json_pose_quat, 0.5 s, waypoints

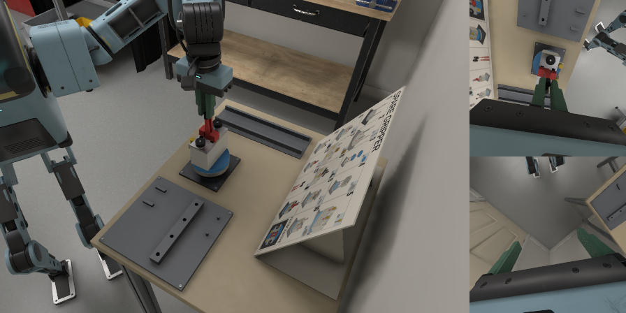R 428 -55 1186, 0 0 -100, 0 100 0, 110. L 355 489 1059, 0 0 -100, -84 -54 0, 11. Base. Camera 904 254 1554, -59 34 -74, 47 88 3
{"right": {"position": [0.428, -0.055, 1.186], "rotation": [0.000, 0.000, 1.000, 0.001], "gripper": 0.110}, "left": {"position": [0.355, 0.489, 1.059], "rotation": [0.000, 0.877, -0.480, 0.000], "gripper": 0.011}, "base": [0.000, 0.000, 0.000]}

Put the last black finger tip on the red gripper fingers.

{"right": {"position": [0.429, -0.054, 1.186]}, "left": {"position": [0.355, 0.490, 1.063], "rotation": [0.001, 0.877, -0.480, 0.000], "gripper": 0.026}}
